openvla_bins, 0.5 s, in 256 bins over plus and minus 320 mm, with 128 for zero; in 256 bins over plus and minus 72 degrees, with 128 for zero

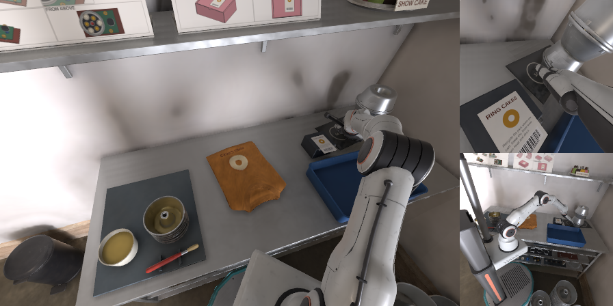R 556 -36 1007, -12 64 76, 73 -46 50, 28, tips 79 147 107, 38 203 139, 6 191 166, -26 204 139, -57 173 122. Base. Head 26 50. Camera 1646, 0 -64 -77

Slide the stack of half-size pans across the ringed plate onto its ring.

138 124 136 132 131 125 53 128 128 128 128 128 128 128 128 128 128 128 128 128 128 128 128 128 128 128 128
